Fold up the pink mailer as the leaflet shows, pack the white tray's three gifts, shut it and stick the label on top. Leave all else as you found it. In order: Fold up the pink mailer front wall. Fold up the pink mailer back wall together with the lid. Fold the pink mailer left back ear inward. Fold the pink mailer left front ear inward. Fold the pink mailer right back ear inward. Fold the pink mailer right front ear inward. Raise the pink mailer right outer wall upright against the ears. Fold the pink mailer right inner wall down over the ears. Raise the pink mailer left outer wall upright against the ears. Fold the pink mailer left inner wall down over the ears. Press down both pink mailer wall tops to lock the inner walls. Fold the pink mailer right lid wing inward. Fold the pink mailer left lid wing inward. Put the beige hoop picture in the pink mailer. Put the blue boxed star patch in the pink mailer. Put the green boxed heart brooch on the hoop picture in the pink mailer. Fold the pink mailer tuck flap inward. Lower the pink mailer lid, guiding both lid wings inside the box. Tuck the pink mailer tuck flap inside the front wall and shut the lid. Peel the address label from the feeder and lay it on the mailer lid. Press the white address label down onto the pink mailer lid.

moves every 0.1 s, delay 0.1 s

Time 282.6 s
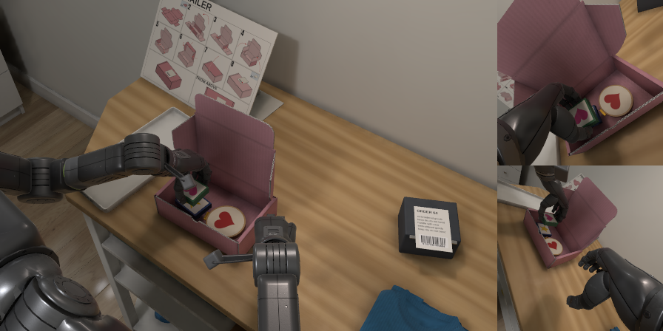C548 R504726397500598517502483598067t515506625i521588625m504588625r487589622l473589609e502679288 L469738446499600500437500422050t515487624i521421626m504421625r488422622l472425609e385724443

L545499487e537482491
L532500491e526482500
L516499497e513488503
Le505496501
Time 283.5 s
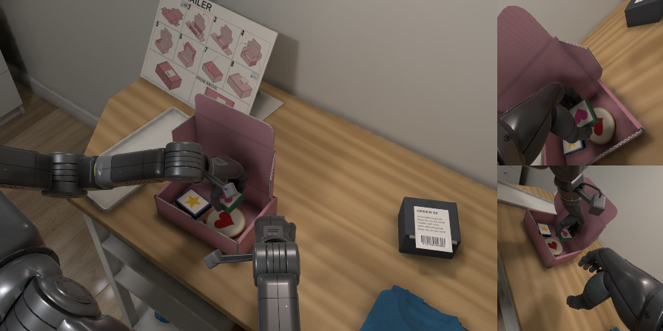C548 R504726397500599517502483598067t515506625i521588625m504588625r487589622l473589609e502679288 L484738442500600500437500423050t515487624i521421626m504421625r488422622l472425609e396718441

L498499500
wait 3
L500507501e499498505
L500515502e497497508
L500523502e495500505
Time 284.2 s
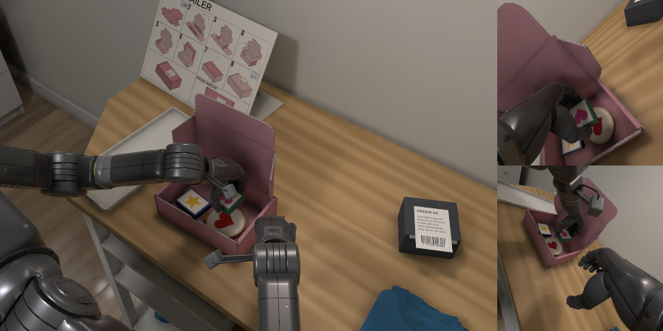C548 R504726397500599517502483598067t515506625i521588625m504588625r487589622l473589609e502679288 L484741442499600501437500422050t515487624i521421626m504421625r488422622l472425609e395717443

L499526501e494505499
L498529500e493508496
L499527500
L499518500
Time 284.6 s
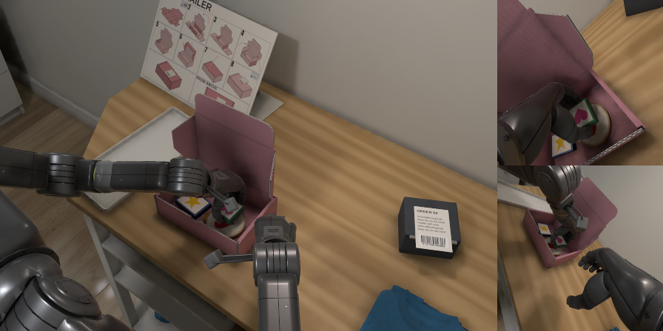C548 R504726397500599517502483598067t515506625i521588625m504588625r487589622l473589609e502679288 L484752442499600500437500422050t515487624i521421626m504421625r488422622l472425609e393720442

L499509500
L499504501
L499505500
L499505500
